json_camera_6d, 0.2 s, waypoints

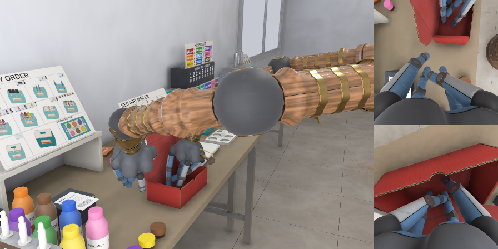R -28 220 1310, -25 93 27, -97 -23 -12, 0, tips 0 27 160, 32 5 190, -1 36 190, -32 4 190. L -149 168 1097, 2 60 80, 93 -30 20, 0, tips 0 -28 160, 32 -5 189, -1 -37 190, -33 -3 189. Base. Camera 1377, 0 -96 -29
{"right": {"position": [-0.028, 0.220, 1.310], "rotation": [0.048, 0.288, -0.957, -0.966, -0.231, -0.118], "gripper": 0.000, "thumb": [0.000, 0.027, 0.160], "index": [0.032, 0.005, 0.190], "middle": [-0.001, 0.036, 0.190], "ring": [-0.032, 0.004, 0.190]}, "left": {"position": [-0.149, 0.168, 1.097], "rotation": [-0.358, -0.742, 0.567, 0.934, -0.297, 0.201], "gripper": 0.000, "thumb": [0.000, -0.028, 0.160], "index": [0.032, -0.005, 0.189], "middle": [-0.001, -0.037, 0.190], "ring": [-0.033, -0.003, 0.189]}, "base": [0.000, 0.000, 0.000]}

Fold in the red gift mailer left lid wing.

{"right": {"position": [-0.028, 0.233, 1.316], "rotation": [0.044, 0.287, -0.957, -0.966, -0.232, -0.114], "gripper": 0.000, "thumb": [0.000, 0.031, 0.157], "index": [0.032, 0.005, 0.190], "middle": [-0.001, 0.033, 0.190], "ring": [-0.032, 0.003, 0.190]}, "left": {"position": [-0.149, 0.154, 1.145], "rotation": [-0.381, -0.742, 0.551, 0.924, -0.325, 0.201], "gripper": 0.000, "thumb": [0.000, -0.029, 0.159], "index": [0.032, -0.005, 0.189], "middle": [-0.001, -0.034, 0.190], "ring": [-0.032, -0.003, 0.189]}, "base": [0.000, 0.000, 0.000]}
